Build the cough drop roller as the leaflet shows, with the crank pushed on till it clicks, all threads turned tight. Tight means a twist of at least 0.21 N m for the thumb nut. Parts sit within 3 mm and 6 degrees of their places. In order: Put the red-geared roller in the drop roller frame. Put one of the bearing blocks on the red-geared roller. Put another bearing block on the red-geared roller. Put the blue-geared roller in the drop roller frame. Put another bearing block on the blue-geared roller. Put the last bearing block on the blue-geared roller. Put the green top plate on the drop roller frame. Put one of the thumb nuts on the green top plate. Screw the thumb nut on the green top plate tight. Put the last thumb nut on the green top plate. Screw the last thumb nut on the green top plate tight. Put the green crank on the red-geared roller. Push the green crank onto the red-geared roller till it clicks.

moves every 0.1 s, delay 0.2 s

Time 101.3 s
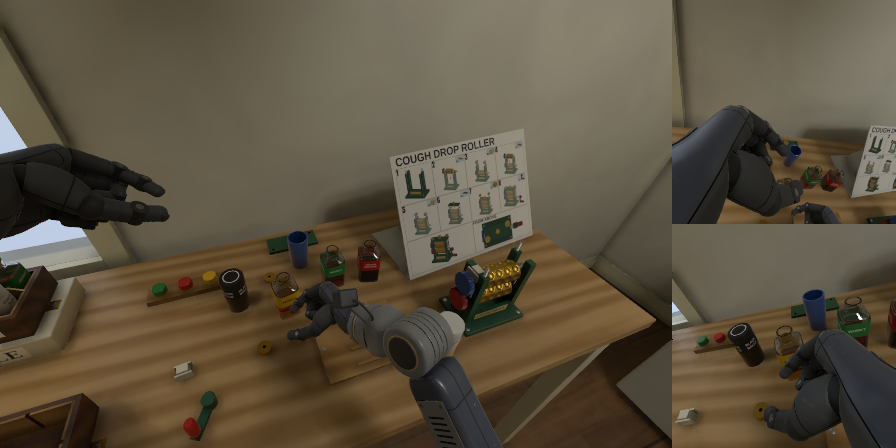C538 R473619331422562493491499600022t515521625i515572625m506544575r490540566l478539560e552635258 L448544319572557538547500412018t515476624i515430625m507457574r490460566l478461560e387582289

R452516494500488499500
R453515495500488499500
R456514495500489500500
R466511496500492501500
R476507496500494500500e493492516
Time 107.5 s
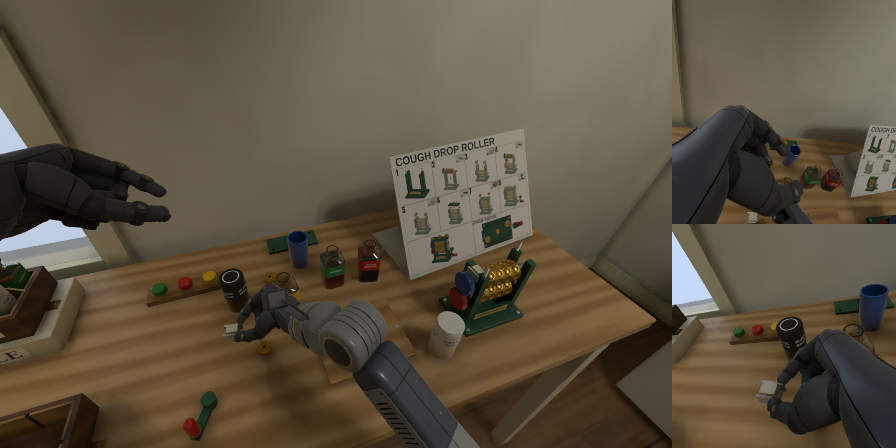C538 R463613331422563495493500600008t515531624i515563625m507545563r490542556l478541551e549633266 L449544319573557538547500412018t515476624i515430625m507457574r490460566l478461560e387581289

R547476507500515500500
R547476507500515499500
R547477507500515499500
R547479508500515500500
R548482509500515500500
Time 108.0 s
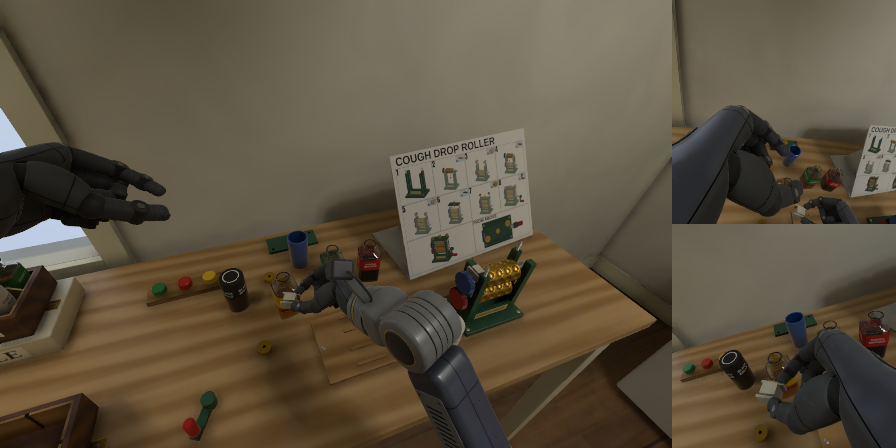C538 R489601336424563517522499598008t515531624i515563625m507545563r490542556l478541551e552633266 L449544319573557538547500412018t515476624i515430625m507457574r490460566l478461560e387581289

R549486508500514500500
R550490508501515500500
R551494508501515500500
R551496509500515500500
R550496509500515500500
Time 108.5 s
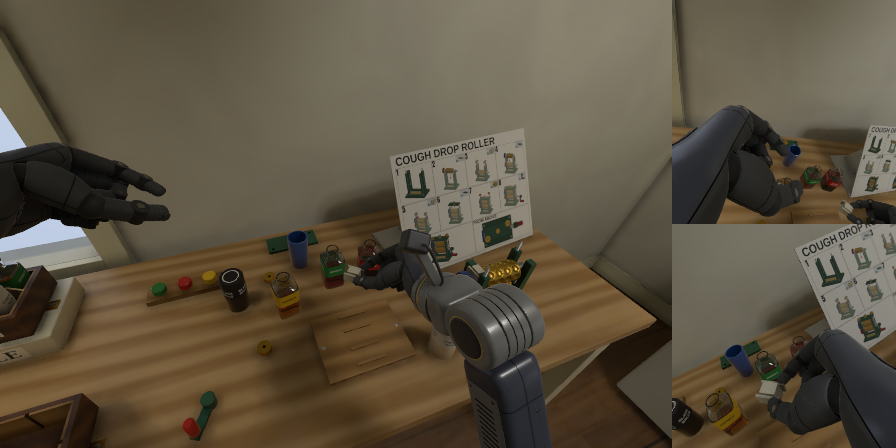C538 R514595341431563536546499589008t515531624i515563625m507545563r490542556l478541551e554633265 L449544319573557538547500412018t515476624i515430625m507457574r490460566l478461560e387581289

R550496509500515499500
R550497509500515499500
R550497509500515500500e510498502
R550497509500515500500
R550496509500515500500
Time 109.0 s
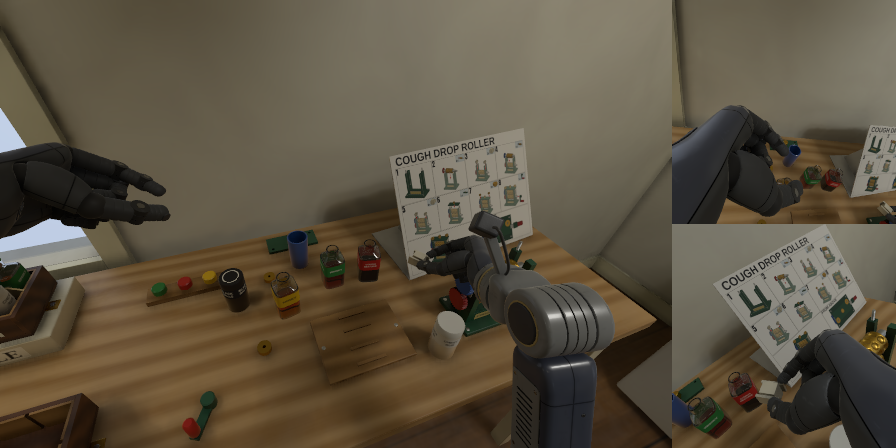C538 R542593347444563554569499572008t515531624i515563625m507545563r490542556l478541551e558632266 L449544319572557538547500412018t515476624i515430625m507457574r490460566l478461560e387581289

R550496508500515500500
R550497509501515500500
R550497509501515500500
R550496509500515500500
R548498509500515500500
